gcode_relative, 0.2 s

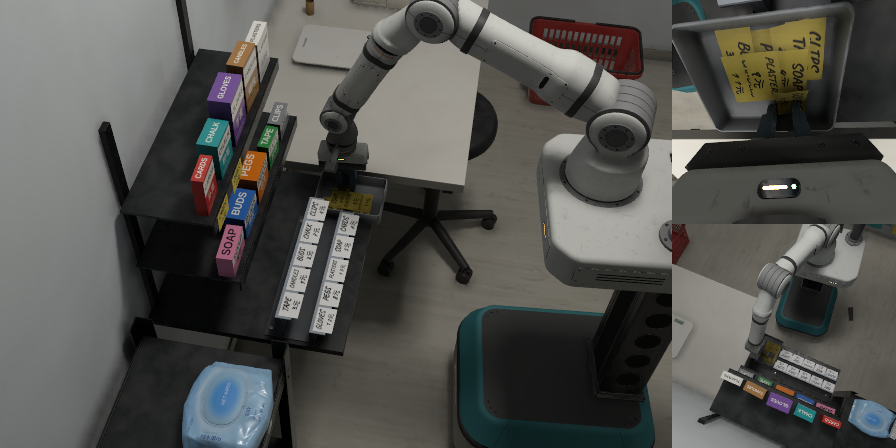R 587 -158 -2, -9 0 -100, 99 -10 -9, 21. Camera 487 1201 1446, 6 -65 -76, -100 -9 0

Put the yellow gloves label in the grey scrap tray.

G91 G1 X-1.3 Y0.3 Z0.1 A0.0 B0.0 C0.0 S23.5
